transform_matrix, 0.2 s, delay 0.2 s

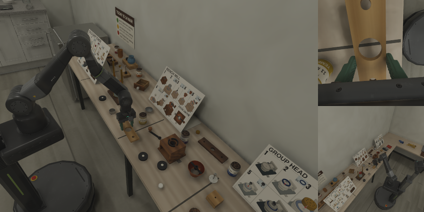R 501 -287 59, 1 0 -100, -98 20 -1, 57. Base. Camera 3 -1037 982, 55 54 -64, 73 -68 7
matrix: -0.202 -0.979 0.010 0.501 -0.979 0.202 -0.004 -0.287 0.002 -0.010 -1.000 0.059; gripper: 0.057
base: 0.000 0.000 0.000

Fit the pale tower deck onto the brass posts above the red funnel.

matrix: -0.203 -0.974 0.103 0.510 -0.979 0.199 -0.051 -0.250 0.029 -0.111 -0.993 0.149; gripper: 0.047
